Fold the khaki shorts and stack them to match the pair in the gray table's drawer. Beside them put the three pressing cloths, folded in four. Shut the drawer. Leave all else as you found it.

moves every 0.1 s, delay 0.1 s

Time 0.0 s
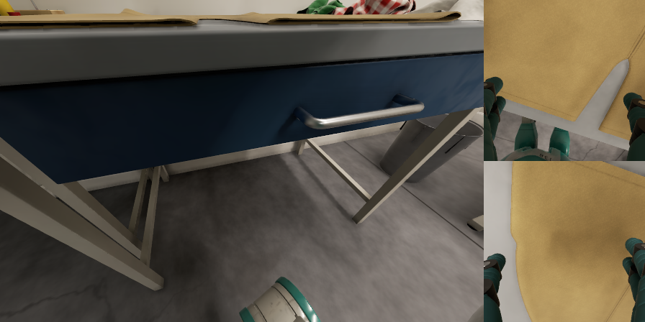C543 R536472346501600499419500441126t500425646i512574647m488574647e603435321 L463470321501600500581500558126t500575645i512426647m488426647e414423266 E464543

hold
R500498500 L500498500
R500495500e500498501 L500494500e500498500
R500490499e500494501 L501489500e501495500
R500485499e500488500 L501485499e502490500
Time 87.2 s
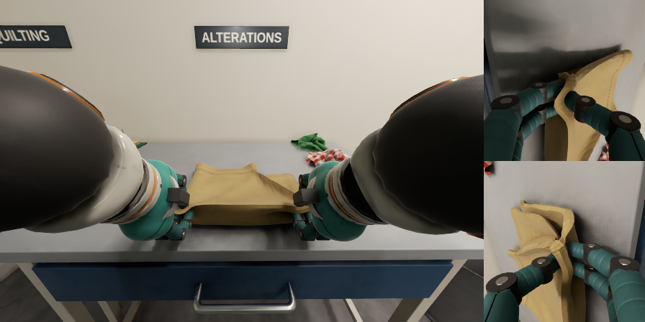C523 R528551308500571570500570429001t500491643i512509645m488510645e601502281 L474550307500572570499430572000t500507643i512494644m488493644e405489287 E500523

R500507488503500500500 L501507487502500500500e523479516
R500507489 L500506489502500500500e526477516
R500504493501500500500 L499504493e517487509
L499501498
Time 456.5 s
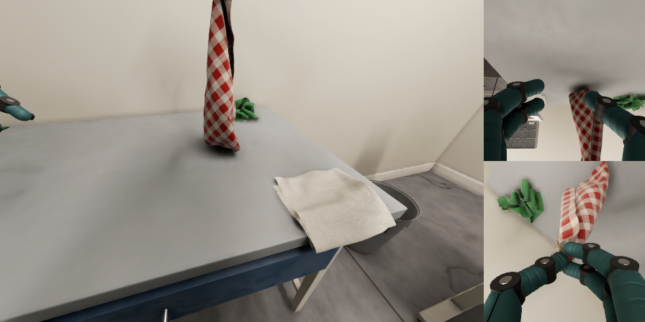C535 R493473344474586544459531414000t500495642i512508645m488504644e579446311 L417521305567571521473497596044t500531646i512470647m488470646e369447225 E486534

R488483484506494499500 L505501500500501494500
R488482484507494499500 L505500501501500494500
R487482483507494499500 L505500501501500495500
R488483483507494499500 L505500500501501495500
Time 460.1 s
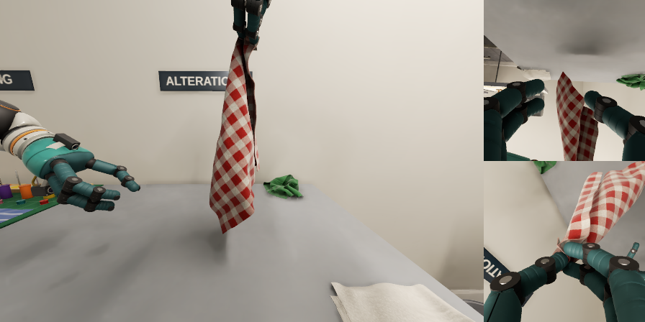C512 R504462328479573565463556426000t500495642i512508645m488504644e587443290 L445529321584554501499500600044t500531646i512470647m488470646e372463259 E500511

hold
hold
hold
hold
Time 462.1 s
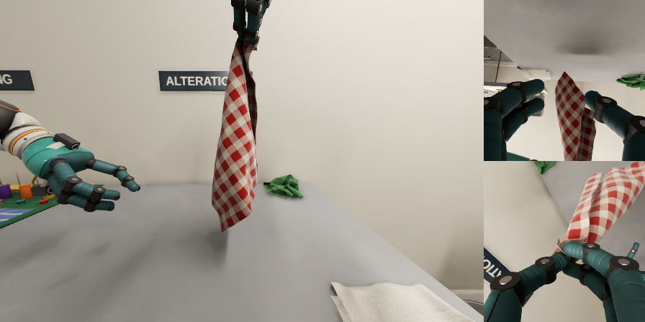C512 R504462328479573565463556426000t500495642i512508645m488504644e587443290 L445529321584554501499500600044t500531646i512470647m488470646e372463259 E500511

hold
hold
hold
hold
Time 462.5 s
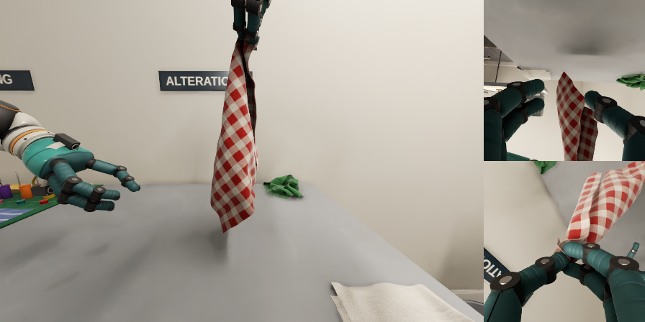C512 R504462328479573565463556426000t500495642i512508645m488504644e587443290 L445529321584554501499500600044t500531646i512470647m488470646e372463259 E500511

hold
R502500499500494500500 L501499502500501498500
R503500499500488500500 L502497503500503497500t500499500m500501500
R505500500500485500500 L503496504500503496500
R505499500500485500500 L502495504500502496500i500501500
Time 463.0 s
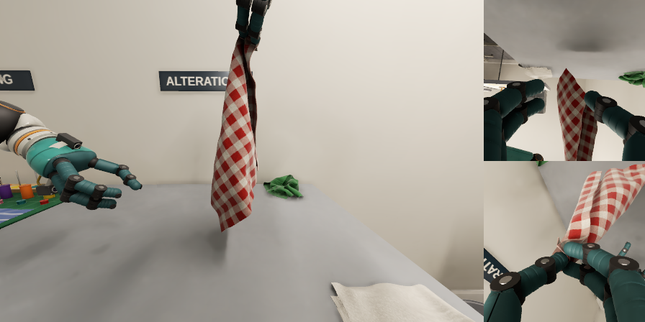C512 R505462327470573561474556421000t500495642i512508645m488504644e592446289 L445528323586551498502500600043t500530646i512470647m488471646e373464260 E500511

R504499499500485500500 L502496503500503496500
R503500499500485500500 L502496504500503496500t500499500
R504500499500485500500 L502496504500503496500
R504500500500486500500 L502496504500502496500
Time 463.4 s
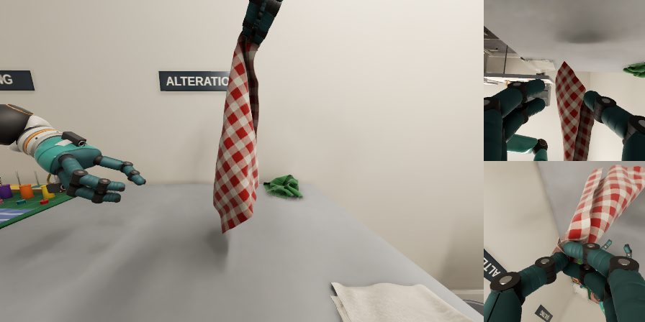C512 R506462327457573553493555417000t500495642i512508645m488504644e598450287 L446526324589546495506500600042t500530646i512471647m488471646e375466263 E500511

R504500500500486500500e511506495 L504496503499502497500i500501500m500501500
R504500499500485500500 L504495503500502497500
R504499499500485500500 L506493503e504498506
R503500500500485500500 L509493502500501499500
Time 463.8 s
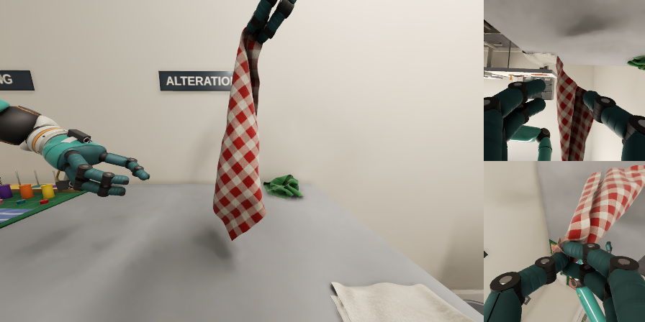C512 R508462326447573542511555417000t500495642i512508645m488504644e603454285 L448524325591542492509500600041t500529646i512472647m488472646e376467265 E500511

R503500500500485500500 L511493501
R504501500500485500500 L511493501
R504500499500486500500 L511492501
R503500499500486500500 L511492501
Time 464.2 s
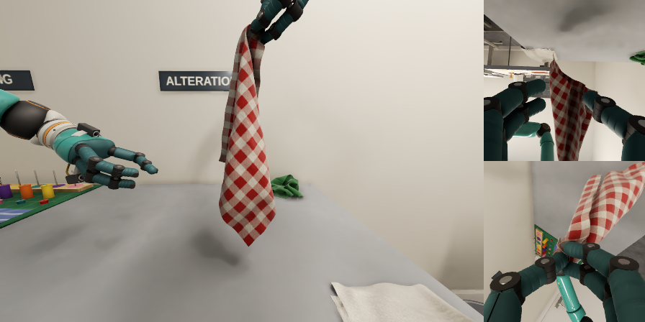C512 R509462326438573529529555422000t500495642i512508645m488504644e604458285 L453520326591541491509500600041t500529646i512472647m488472646e377465266 E500511

R503500500500485500500 L511492502
R503501500500485500500 L511492502
R503500499500485500500 L512492501
R503500499500485500500 L512492501
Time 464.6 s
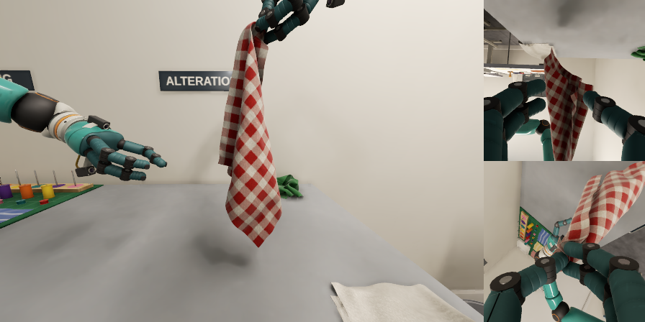C512 R510462325433573514546555430000t500495642i512508645m488504644e603461287 L458517326591541491510500600041t500529646i512472647m488472646e378464267 E500511

R503500500500485500500 L511492501
R502501500500485500500e494501504 L511492501
R502500500501486500500 L511492501
R503499500501487499500e486510509 L511492501
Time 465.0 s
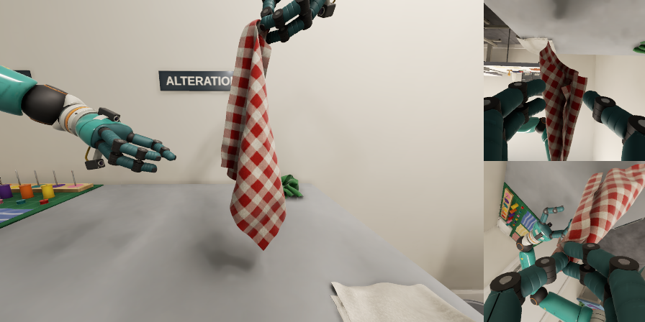C512 R511462325432573499560556442000t500495642i512508645m488504644e600462289 L463513327591541491510500600041t500529646i512472647m488472646e379463269 E500511

R502500499500492499500 L507495501
hold
R500500500
R500500500500500500500
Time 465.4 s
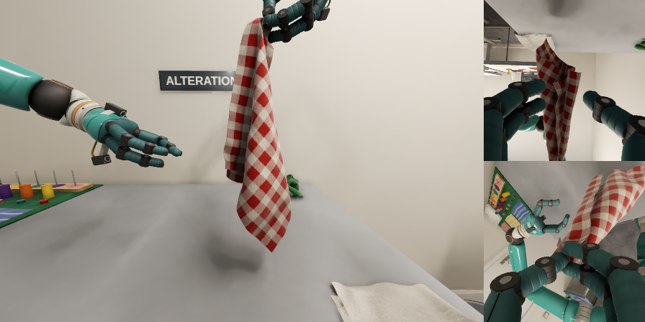C512 R512462325432573494564555447000t500495642i512508645m488504644e597465291 L465512327591541491510500600041t500529646i512472647m488472646e380462269 E500511

hold
hold
hold
hold
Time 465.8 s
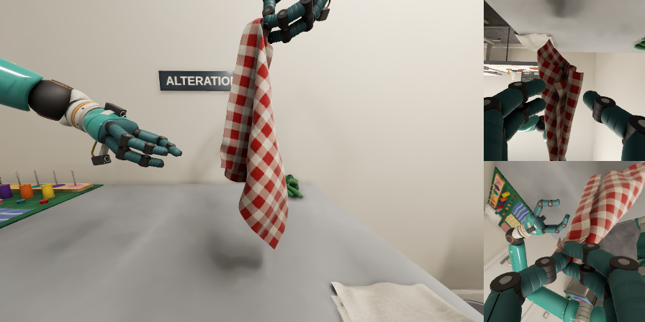C512 R512462325432573494564555447000t500495642i512508645m488504644e597465291 L465512327591541491510500600041t500529646i512472647m488472646e380462269 E500511

hold
hold
hold
hold
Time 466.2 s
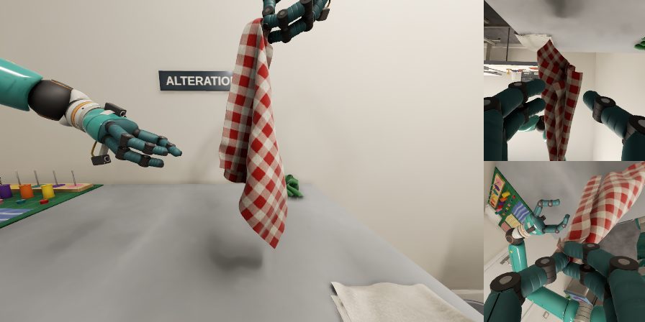C512 R512462325432573494564555447000t500495642i512508645m488504644e597465291 L465512327591541491509500600041t500529646i512472647m488472646e380462269 E500511

hold
hold
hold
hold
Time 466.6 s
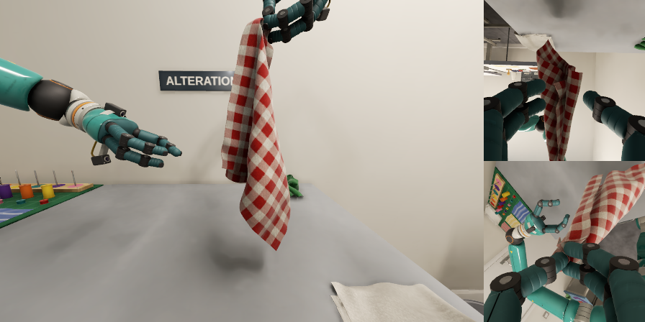C512 R512462325432573494564555447000t500495642i512508645m488504644e597465291 L465512327591541491509500600041t500529646i512472647m488472646e380462269 E500511

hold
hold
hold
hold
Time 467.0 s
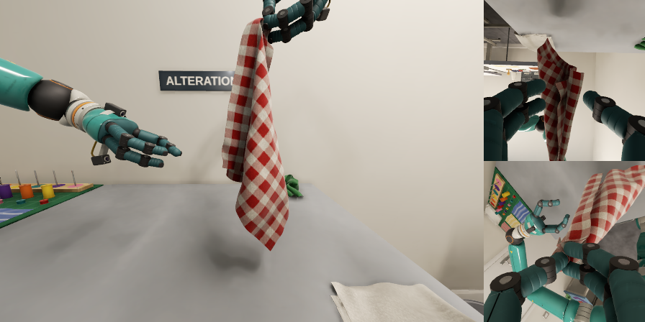C512 R512462325432573494564555447000t500495642i512508645m488504644e597465291 L465512327591541491509500600041t500529646i512472647m488472646e380462269 E500511

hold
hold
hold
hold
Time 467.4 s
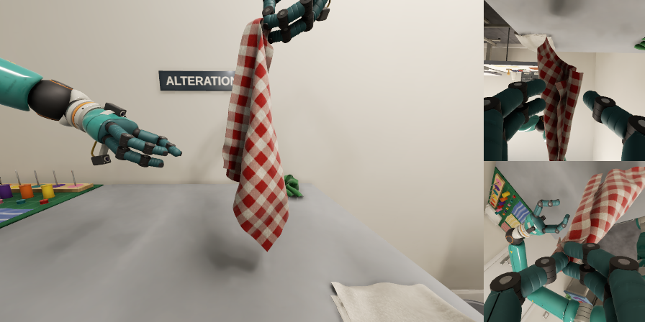C512 R512462325432573494564555447000t500495642i512508645m488504644e597465291 L465512327591541491509500600041t500529646i512472647m488472646e380462269 E500511

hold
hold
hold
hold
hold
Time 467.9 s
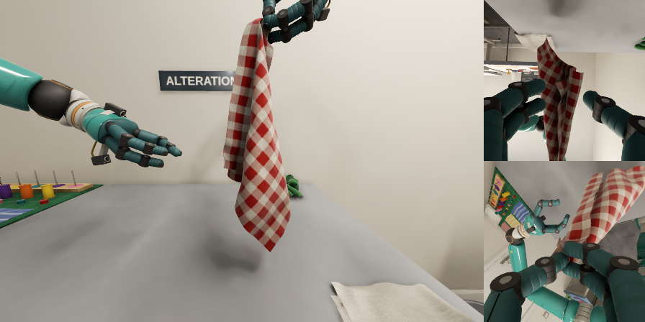C512 R512462325432573494564555447000t500495642i512508645m488504644e597465291 L465512327591541491510500600041t500529646i512472647m488472646e380462269 E500511

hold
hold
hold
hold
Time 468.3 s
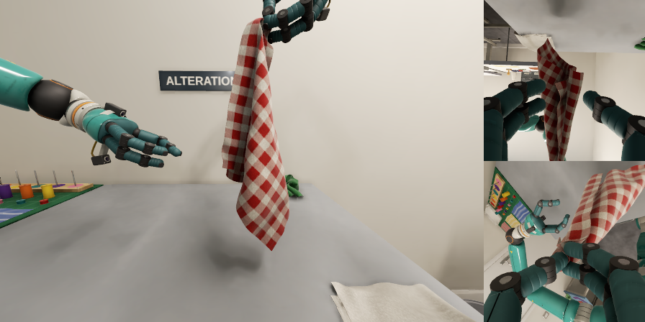C512 R512462325432573494564555447000t500495642i512508645m488504644e597465291 L465512327591541491510500600041t500529646i512472647m488472646e380462269 E500511

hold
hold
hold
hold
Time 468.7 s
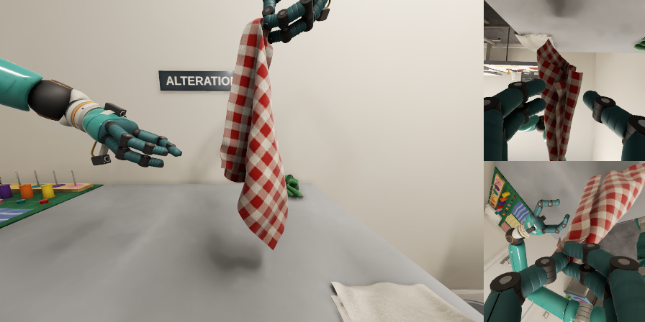C512 R512462325432573494564555447000t500495642i512508645m488504644e597465291 L465512327591541491510500600041t500529646i512472647m488472646e380462269 E500511

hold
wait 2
L511496495500493499500t500498500i500502500m500502500
L523493491500486499500t500495499i500503500m500503500
L528491488500483500500t500496500i500503500
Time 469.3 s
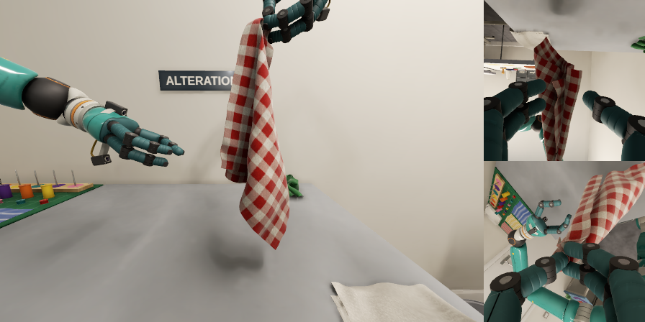C512 R512462325432573494564555447000t500495642i512508645m488504644e597465291 L470511325591541501499500600037t500528646i512473647m488473646e378461266 E500511

L528492488500483500500t500494498i500505499m500504499
L528492489500483500500t500486496i500511497m500511497
L527493491500485500500t500499500i500501500m500501500
L524499497501491500500t500496500i500504500m500504500
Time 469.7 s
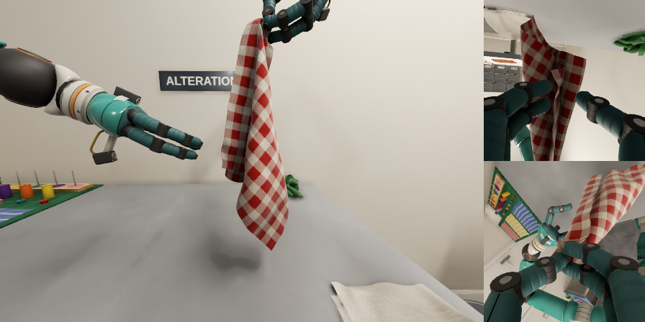C512 R512462325432573494564555447000t500495642i512508645m488504644e597465291 L483507321588541524474500596022t500519644i512480645m488479645e376456263 E500511

L523506503501496500500t500505503i500498502m500499502
L521510506500499500500t500500501i500500501
L519510506t500502501
L515507505
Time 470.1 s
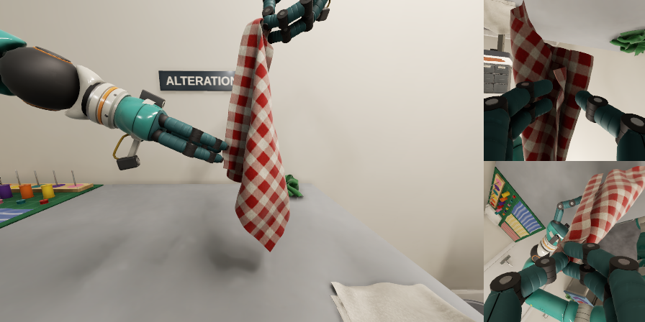C512 R512462325432573494564555447000t500495642i512508645m488504644e597465291 L491511323588541526472500596024t500521645i512479647m488479647e381458270 E500511

L509504503i500501500m500501500
L506503502
L505503502
hold
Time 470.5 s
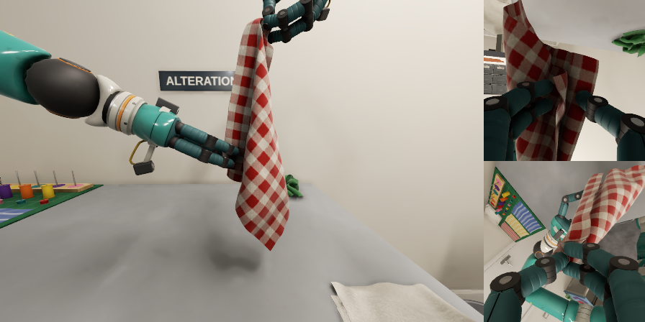C512 R512462325432573494564555447000t500495642i512508645m488504644e597465291 L495512324588541526472500596024t500521645i512480647m488480647e384459273 E500511

L501500500
Lt500496500i500504500m500504500
L500500500t500495500i500505500m500505500
Li500505500m500505500
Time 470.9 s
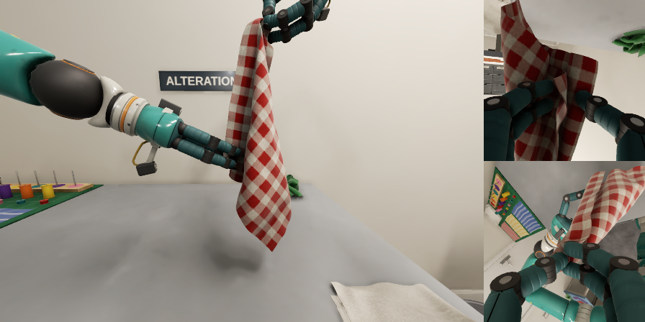C512 R512462325432573494564555447000t500495642i512508645m488504644e597465291 L495512324587541526472500596019t500518645i512483647m488483647e384459274 E500511

Lt500495500i500505500m500505500
Lt500495500i500505500m500505500
Lt500495500i500505500m500505500
Lt500495500i500505500m500505500
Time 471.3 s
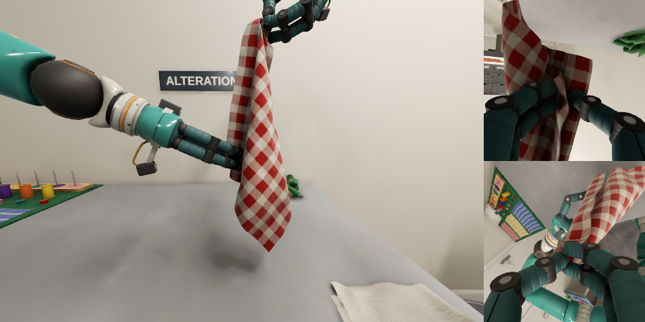C512 R512462325432573494564555447000t500495642i512508645m488504644e597465291 L495512324588541526472500596006t500512645i512489647m488489647e384459274 E500511

Lt500495500i500505500m500505500
Lt500495500i500505500m500505500
Lt500495500i500505500m500506500
Lt500495500i500506500m500506500
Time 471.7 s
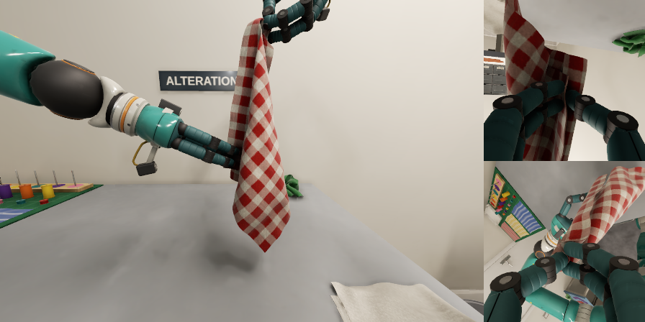C512 R512462325432573494564555447000t500495642i512508645m488504644e597465291 L495512324588541526472500596000t500507646i512494647m488494647e384459274 E500511

Lt500495500i500506500m500506500
Lt500498499i500503499m500503499
Lt500486494i500511495m500512495
Lt500476487i500519490m500520490
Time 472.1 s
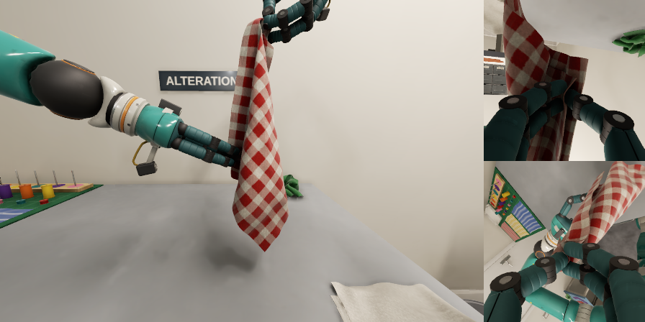C512 R512462325432573494564555447000t500495642i512508645m488504644e597465291 L495512324588541526472500596000t500507647i512495648m488495648e384459274 E500511

Lt500470481i500524486m500525486
Li500523487
hold
hold
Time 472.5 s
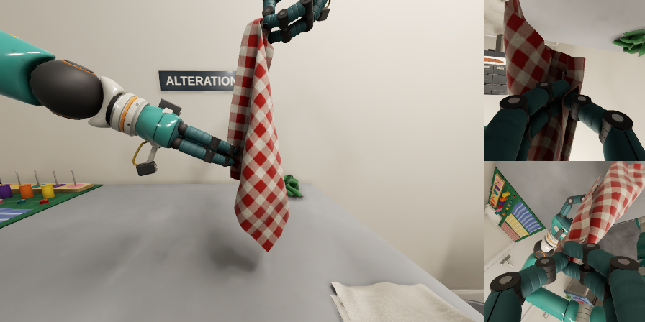C512 R512462325432573494564555447000t500495642i512508645m488504644e597465291 L495512324587541526472500596000t500505646i512497647m488496648e384459274 E500511

Lt500473482
hold
hold
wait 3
R500501502500501500500 L497499503500500502500
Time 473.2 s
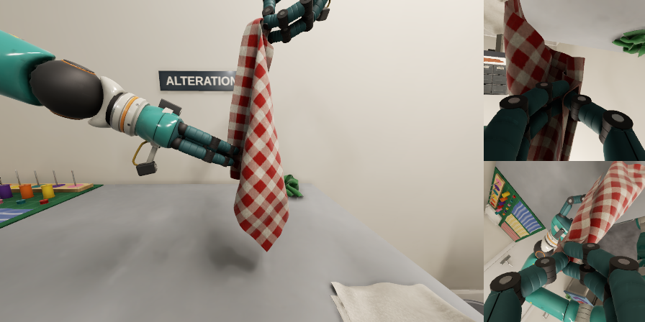C512 R512462325432573494564555447000t500495642i512508645m488504644e597465291 L495512324587541526472500596000t500505646i512497647m488496648e384459274 E500511

R500502505500503499500 L493499505501500504500
R501503507500505499500 L492499507501500504500
R501503507500505499500 L491499507501500504500
R501503507500505498500 L491498508501500505500
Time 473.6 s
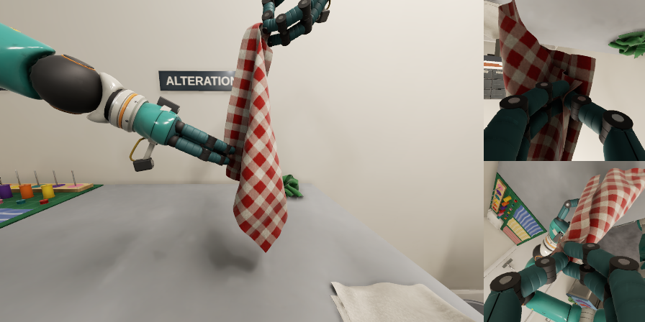C512 R512463327433574498562555444000t500495642i512508645m488504644e597465291 L492512327585545526472497596000t500505646i512497647m488496648e385454273 E500511

R500503508500506498500 L490497509501499506500
R500504509500507498500 L489497510502499507500
R500505510500508498500 L487497510502500507500
R500506511501508498500 L486497511502500508500
